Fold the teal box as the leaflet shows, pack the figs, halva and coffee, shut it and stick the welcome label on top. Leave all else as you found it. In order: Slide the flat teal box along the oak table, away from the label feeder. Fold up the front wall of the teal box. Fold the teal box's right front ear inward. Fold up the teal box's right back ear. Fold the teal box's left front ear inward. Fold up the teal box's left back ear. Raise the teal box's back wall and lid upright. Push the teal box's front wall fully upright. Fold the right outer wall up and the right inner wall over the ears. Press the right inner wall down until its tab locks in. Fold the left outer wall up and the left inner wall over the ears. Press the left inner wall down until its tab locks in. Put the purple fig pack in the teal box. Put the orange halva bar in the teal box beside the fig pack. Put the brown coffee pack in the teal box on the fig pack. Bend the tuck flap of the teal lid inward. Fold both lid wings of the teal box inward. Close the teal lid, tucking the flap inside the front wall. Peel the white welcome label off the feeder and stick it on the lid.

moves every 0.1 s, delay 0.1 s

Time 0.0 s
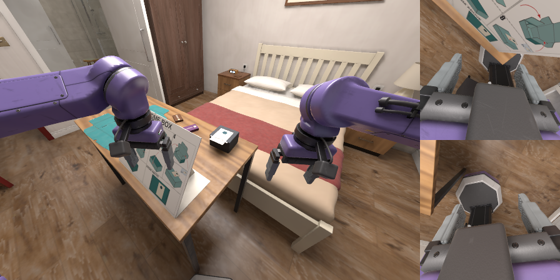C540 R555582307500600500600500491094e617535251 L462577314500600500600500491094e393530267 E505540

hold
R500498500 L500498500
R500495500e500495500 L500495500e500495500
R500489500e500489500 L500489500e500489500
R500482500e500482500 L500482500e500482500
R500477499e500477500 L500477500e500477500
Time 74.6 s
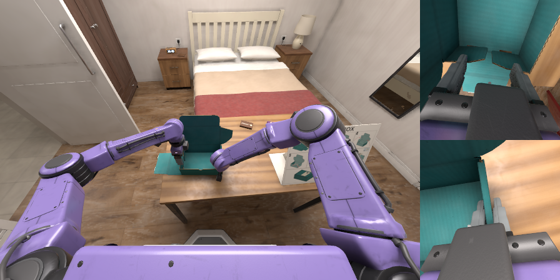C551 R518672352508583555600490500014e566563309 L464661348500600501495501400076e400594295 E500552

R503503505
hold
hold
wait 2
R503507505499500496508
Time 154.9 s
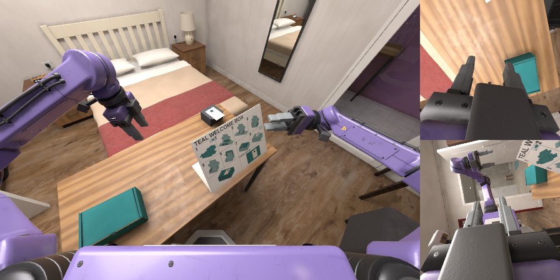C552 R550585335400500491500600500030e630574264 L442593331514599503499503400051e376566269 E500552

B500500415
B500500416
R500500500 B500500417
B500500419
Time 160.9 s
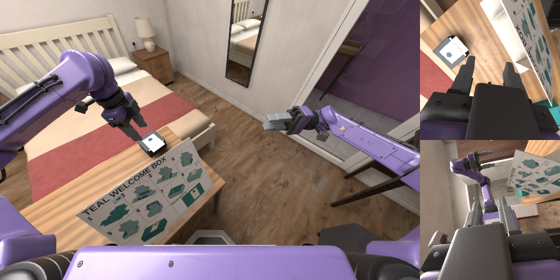C552 R549586335400500491500600500030e633574257 L441593330514599503500503400051e379566276 E500552

B500500578
B500500575
B500500571
B500500567
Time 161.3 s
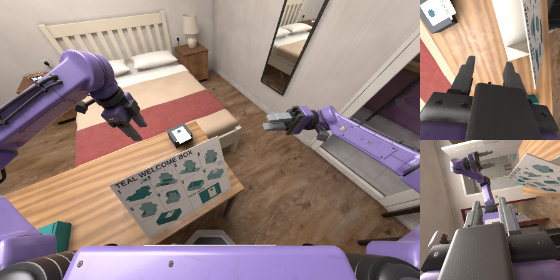C552 R549586335400500491500600500030e632574257 L441593331514599503500504400051e379566276 E500552

B500500562
B500500556
B500500550
B500500544
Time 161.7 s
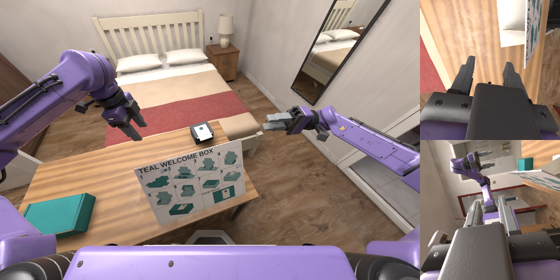C552 R549586335400500491500600500030e632574259 L441593331514599503500504400051e379566275 E500552

L501500500 B500500537
R502499500 B500500530
B500500522
B500500515
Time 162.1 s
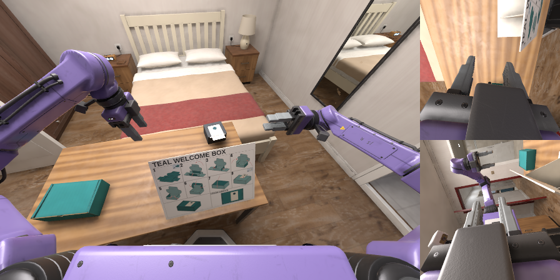C552 R550585335400500491500600500030e632574260 L441593331514599504500504400051e378566274 E500552

R501500499 L502499501
hold
L501500500
hold
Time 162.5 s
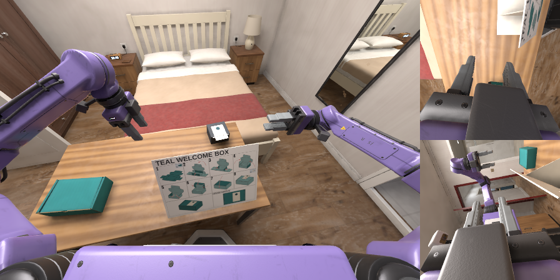C552 R550585335400500491500600500030e631574261 L442593331514599503500504400051e378566273 E500552

R500500500
hold
hold
hold
R496513523500500498500
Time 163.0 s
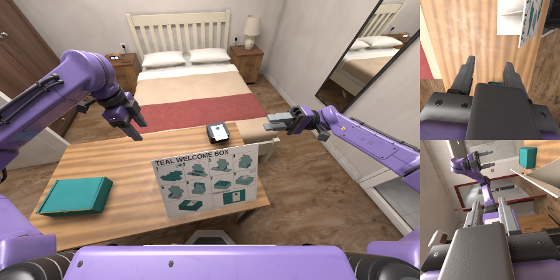C552 R550585335400500491500600500030e631574261 L442593331514599503500504400051e378566273 E500552

R492526546500500497500
R488537564500500496500
R486542567500501495500
R484549561500503495500
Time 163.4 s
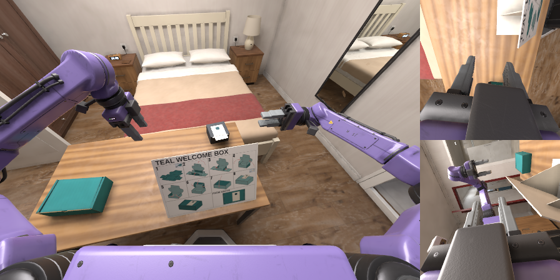C552 R548592347400503491503600500030e625575273 L442593331514599504500504400051e378566273 E500552

R482556551500506495500
R481564536500510496500
R480570524500514496500e483528511
R479575513500516496500e492530501
